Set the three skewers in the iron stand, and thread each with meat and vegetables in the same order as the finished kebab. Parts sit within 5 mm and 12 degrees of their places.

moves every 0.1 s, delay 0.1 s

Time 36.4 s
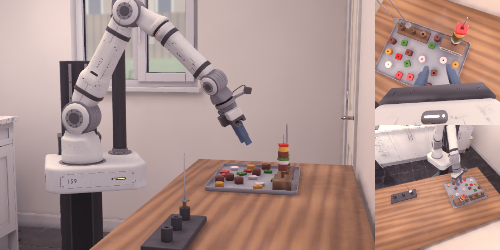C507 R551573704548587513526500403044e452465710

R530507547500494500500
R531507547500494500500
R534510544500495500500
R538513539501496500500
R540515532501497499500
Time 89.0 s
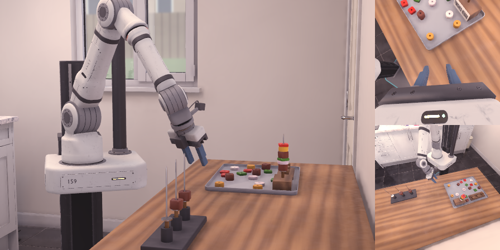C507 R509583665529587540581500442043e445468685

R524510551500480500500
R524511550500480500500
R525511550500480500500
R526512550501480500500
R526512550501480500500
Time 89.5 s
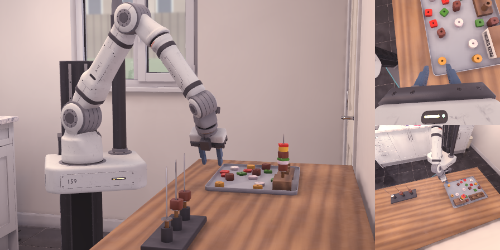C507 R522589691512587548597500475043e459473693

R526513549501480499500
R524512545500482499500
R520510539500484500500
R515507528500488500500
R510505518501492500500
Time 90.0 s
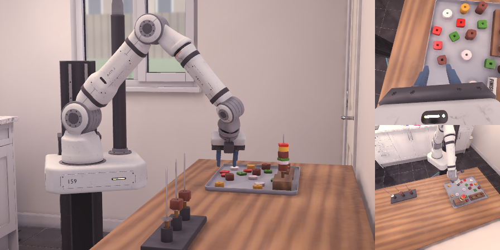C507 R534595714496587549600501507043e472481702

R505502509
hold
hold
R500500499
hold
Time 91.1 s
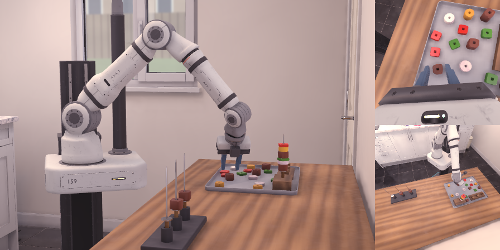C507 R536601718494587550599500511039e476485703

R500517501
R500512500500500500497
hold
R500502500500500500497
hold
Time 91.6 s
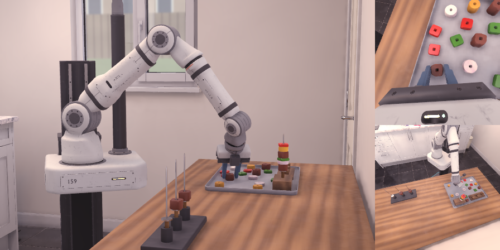C507 R536606718494587550599500512030e479488703

R500500501500500500497
hold
R500499500
hold
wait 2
R500492500
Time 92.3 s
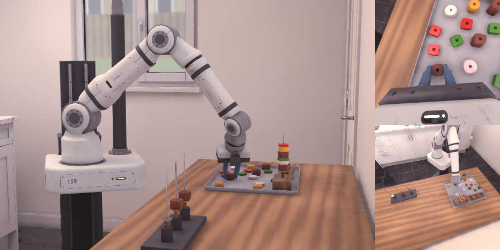C507 R536606718494587550599500512029e479488703

R500483499
R498470496500502500500
R496463489500504500500
R492461476500508500500
R488466462500512500500
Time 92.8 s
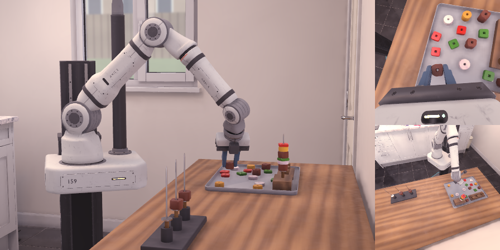C507 R534592714497587550600500506029e470479702

R484473453500515500500
R483478450500517500500
R482480449500517500500
R483480449500517500500
R483480449499517500500
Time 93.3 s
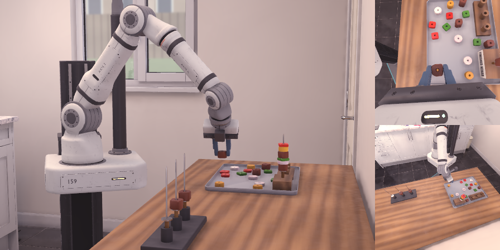C507 R526580688512586549597500477029e455471693

R483480449499517501500
R482480448500517501500
R482481448500517500500
R483480448500517500500
R483480448500517500500
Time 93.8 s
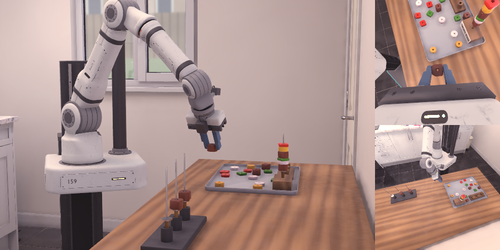C507 R517569662526586543586500449029e444467686

R483481448499517500500
R482482447499518500500
R482482448500518500500
R482483447500518500500
R482485446500517501500
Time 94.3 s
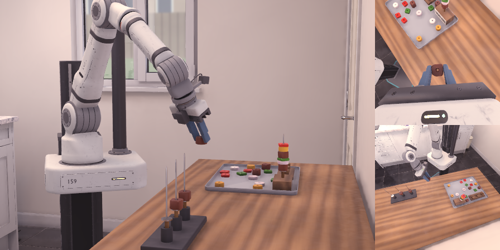C507 R508560634538586533566500424029e435467680

R481486446499517501500
R481487445499518500500
R481488445500518500500
R481489445500518500500
R481491444499518500500
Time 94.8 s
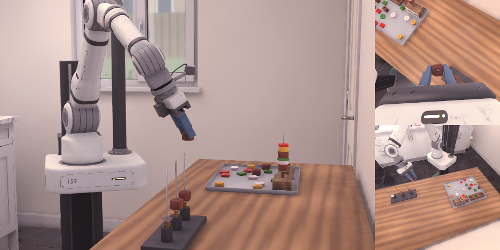C507 R498553606546587520539500408029e430470671

R481493444499519500500
R481495444500519500500
R481497444500518500500
R480499443499518500500
R480502443499519500500
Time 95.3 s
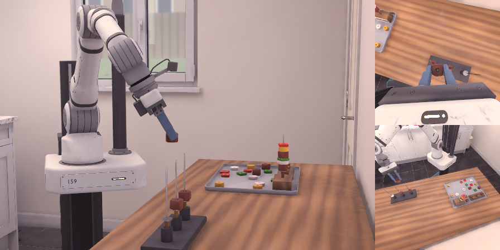C507 R488551577550587504507500400029e427477658

R481504445499519500500
R483506450500516500500
R485506457499514500500
R489506468499511500500
R492504479499507500500
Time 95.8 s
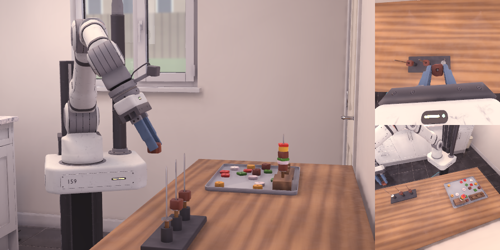C507 R480553553549587490480500402029e425488646

R496502490
R499501497500501500500
hold
hold
R500499500
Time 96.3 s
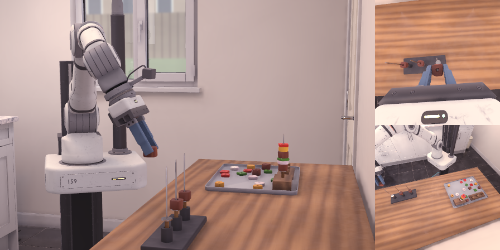C507 R479554550549587489477500403029e425490645

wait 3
R505500499
R511500498
R518500497
R521501497
R517505497
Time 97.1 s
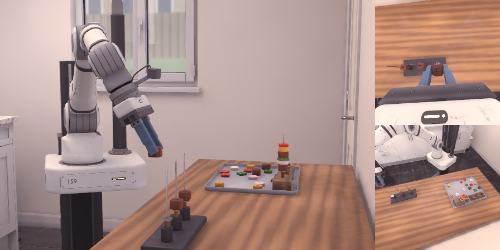C507 R484554549549587489477500403029e429493643

R511510498
R505513499
R502512500
R500514501
R500517501
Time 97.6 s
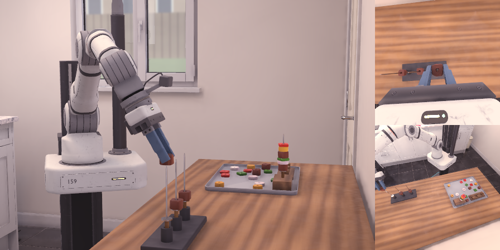C507 R488559548549587489477500403029e430496642

R500526500
R500535500
R499541500
R499543500
R499541501
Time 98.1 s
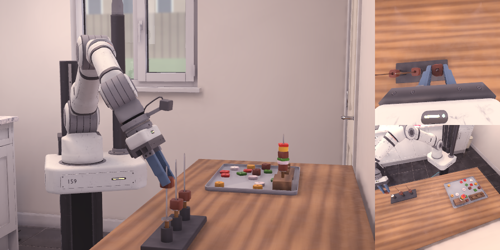C507 R488576548549587489477500403029e431501639

R500535500
R500525501
R500515501
hold
R500501500
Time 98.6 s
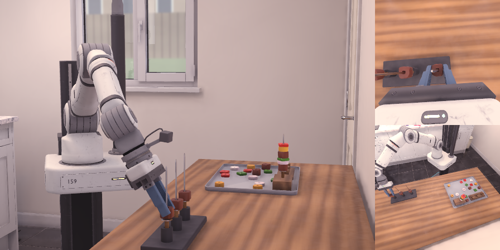C507 R488590548549586489477500403029e432505636

hold
hold
R500500500500500500521
hold
hold
hold
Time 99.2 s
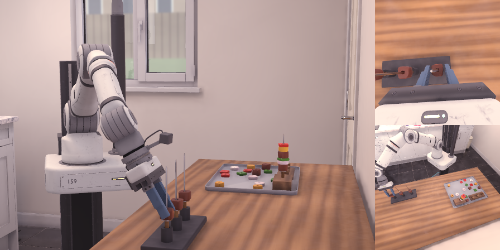C507 R488590548549587489477500403045e432505636

hold
hold
R499499500
R493496502
R485492504
R474485509
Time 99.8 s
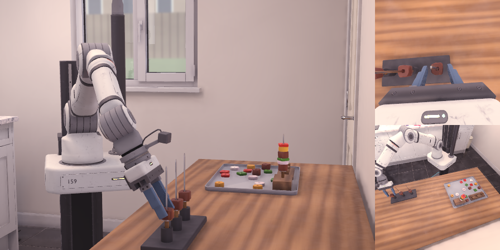C507 R485588549549587489477500403050e430503637

R468481516500499500500
R474480531500497500500
R486482546500495500500
R499485555500494501500
R506487558500493501500
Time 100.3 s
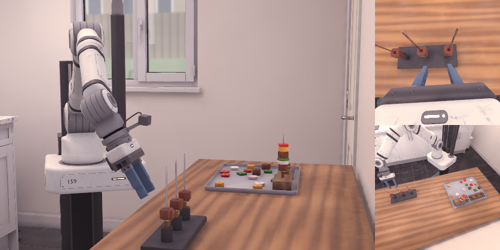C507 R476580566549586491483499402050e424484650

R512491558501493500500
R517494557501493500500
R522498555501492500500
R526501554500492500500
R529503552500493500500
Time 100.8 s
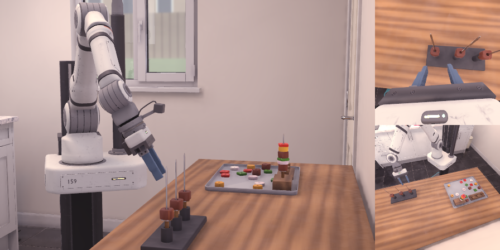C507 R485578595550586497495499400050e427472665

R531504551500493500500
R532505550501492500500
R533506549501492500500
R533507549501493500500
R534507549500493500500
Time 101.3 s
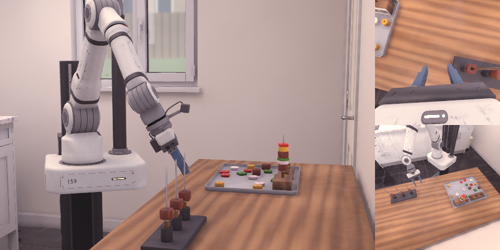C507 R501580621550587504508500400050e434468676

R535508548500493500500
R535508547500493500500
R535509547501493500500
R535509546500493500500
R536509546500493500500
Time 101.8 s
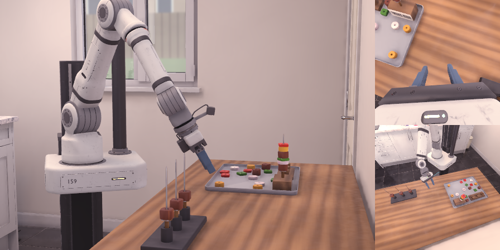C507 R519585645548587510520500402050e443468684

R536509546500493499500
R536509546501493499500
R536509545500493500500
R537510545500493500500
R537510545500493500500
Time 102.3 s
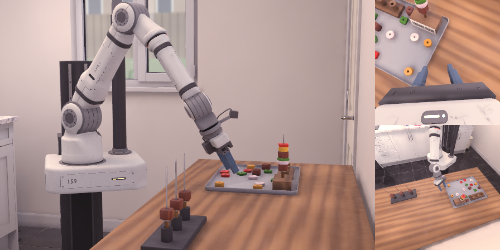C507 R538590669547587515532499405050e455472691

R537510545501493499500
R537509544501493499500
R534509540500494500500
R529508534500495500500
R521505525500496499500
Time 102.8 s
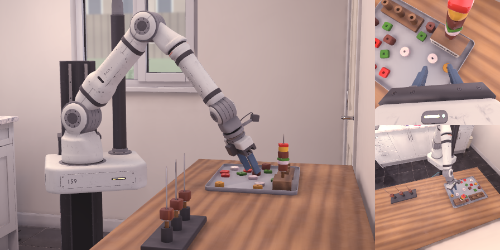C507 R556595691545587521543500410050e468478698

R514503517
R507502509500499500500
hold
hold
hold
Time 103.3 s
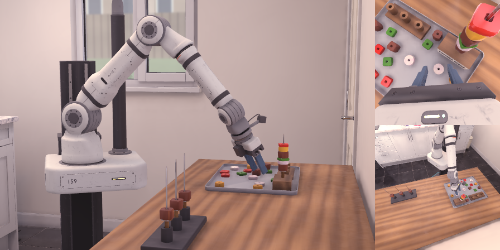C507 R559596695544587522545500411050e470480700

hold
hold
R501507499500500500497
R503514499500500500496
R503521500
R502522500500500500497
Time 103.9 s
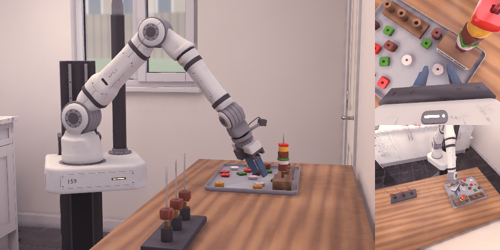C507 R560601695544587522545500411046e473483699

R500518500
R500512500500500500497
R500506500
R500502500500500500497
hold
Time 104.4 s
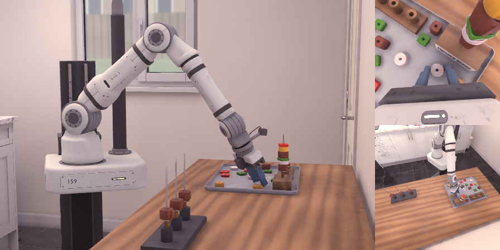C507 R561607695544587522545500411037e476486698

R499500500500500500497
hold
R500500500500500500497
hold
hold
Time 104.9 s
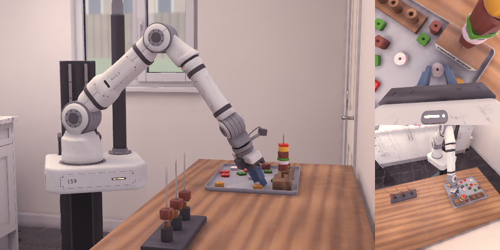C507 R560607695544587522545500411032e476486698

hold
R500492501
R500482500
R497470497
R494463491500502500500
R486461480500504500500
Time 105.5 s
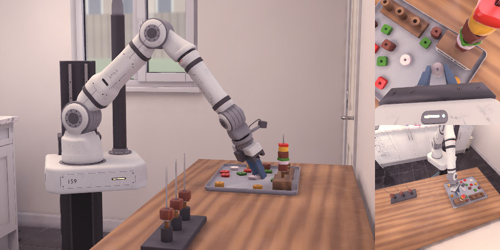C507 R559596693545587522544500410032e470480699

R479464468500506500500
R473470460500508500500
R470476457500509500500
R470479456500509500500
R470479456500508500500
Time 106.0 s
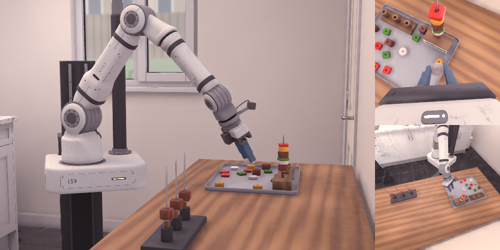C507 R546581674548587516531500405032e455470695

R469479456500508500500
R469478456500509500500
R469478456500509500500
R470479456500509501500
R470480456500509501500
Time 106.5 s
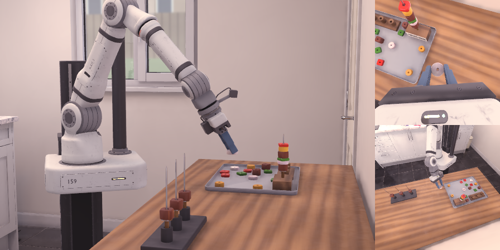C507 R530570651550586509517500401032e442465691

R469481455500509500500
R468482455499509500500
R469482455499509500500
R469484454500509500500
R468485454500509501500
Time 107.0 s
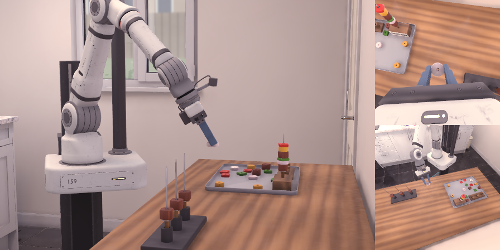C507 R514561628550586500501500400032e433463687

R468487453500509501500
R468488454500509500500
R467491453500509500500
R467493453499509500500
R471496458499508500500
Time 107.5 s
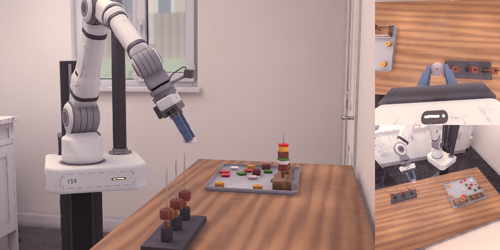C507 R497556604550587493485500401032e427464680

R475498465500507500500
R482499474500505501500
R488500482500503501500
R494500491
R498500497499501500500
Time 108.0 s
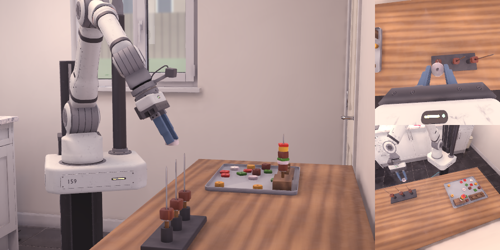C507 R489555591548587489477500403032e425466674

hold
hold
hold
hold
hold
R505500500
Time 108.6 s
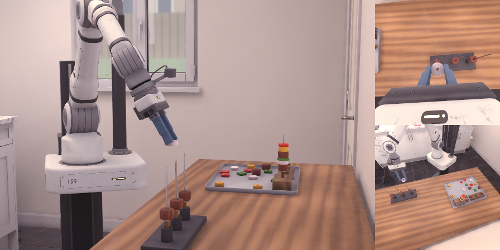C507 R489555591548587488477499403032e425466675

R510500499
R517500497
R520501497
R517505497
R511510499
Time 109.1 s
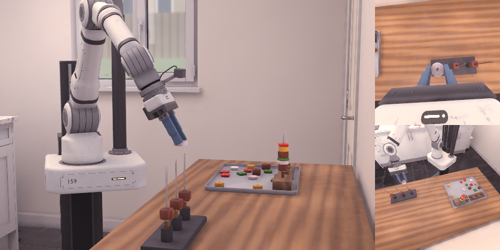C507 R496556590548587488477499403032e429469672

R505511499
R502512500
R500513500
R500515500
R499521500
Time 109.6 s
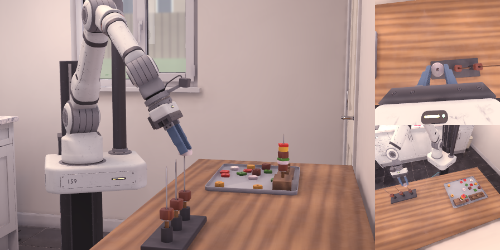C507 R498563590548587488477500403032e431471670

R499528501
R500535501
R500537500
R500534500
R499527500
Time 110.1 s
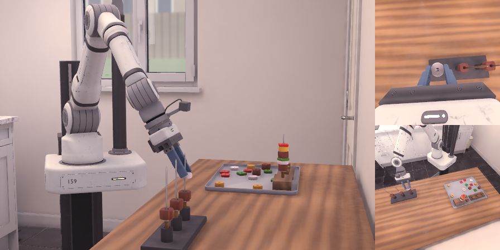C507 R498579590548587488477500403032e434476664

R499519501
R500512501
hold
R500501500
hold
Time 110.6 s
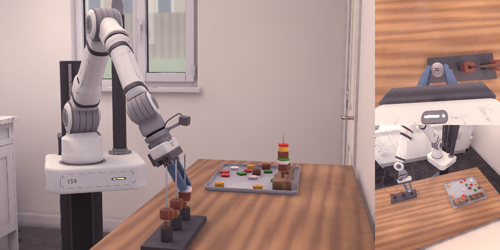C507 R498585590548587488477499403032e435478661

hold
R500500500501500500518
hold
hold
hold
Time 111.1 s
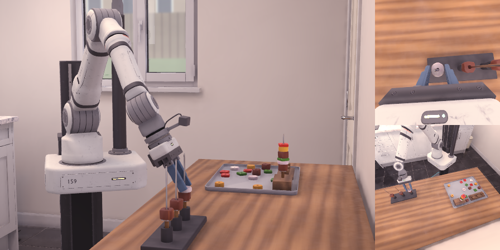C507 R498585590548587489477500403045e435478661

hold
hold
R496498501
R490494503
R480488506
R471483511500499500500
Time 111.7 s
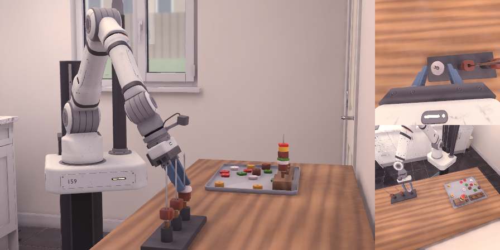C507 R495584590548587489477500403050e433476663

R476482523500497500500
R495486539500495500500
R515491550500493500500
R526495552500492500500
R529497551500491500500
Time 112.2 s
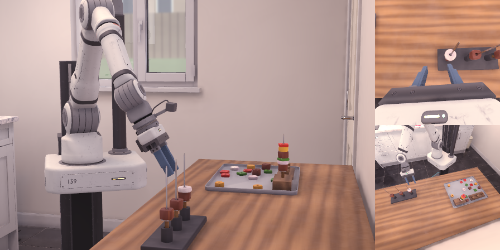C507 R492577608549587492484500401050e429467676

R530498551500491500500
R530498552500491500500
R530499552501492500500
R530501552501492500500
R530503551500492500500
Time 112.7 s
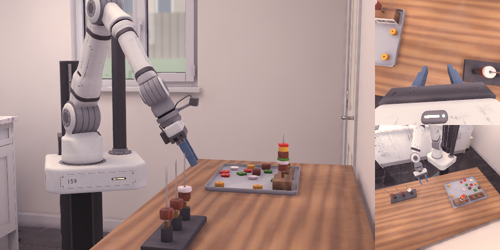C507 R507576634550587499499500400050e434463687

R530505551500491500500
R529506551501491500500
R529508551501491499500
R529509550500492499500
R529510551500492500500
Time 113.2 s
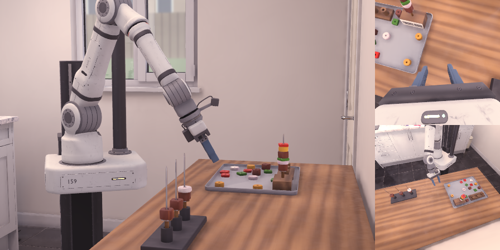C507 R522580661550587507515500401050e441463695

R530511550500492500500
R530512550501491500500
R529512550501491500500
R529512550500492500500
R529513550500492499500
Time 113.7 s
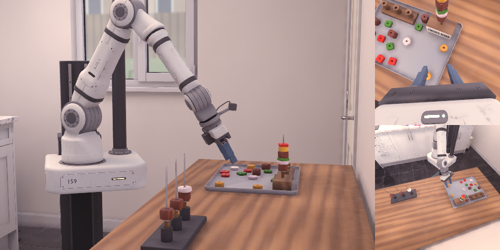C507 R537586686547587514529500404050e453467702

R529514550500492499500
R528514549500491500500
R527513546501492500500
R524512541501493500500
R519510533500494499500
